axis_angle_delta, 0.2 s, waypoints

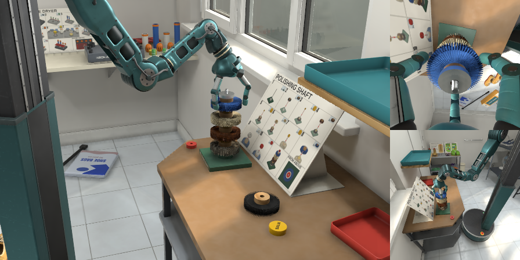R 443 313 222, 0 0 -100, -100 -5 0, 101, tips 0 -62 153, 50 29 152, -49 28 152. Base. Camera 578 -1120 749, -15 90 -40, 99 16 0

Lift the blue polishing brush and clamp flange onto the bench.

position: 0.0 0.0 0.0; gripper: 8.1; thumb: 0.0 1.5 0.0; index: -2.3 -1.3 -0.3; middle: 2.2 -1.3 -0.3
base: 0.0 0.0 0.0
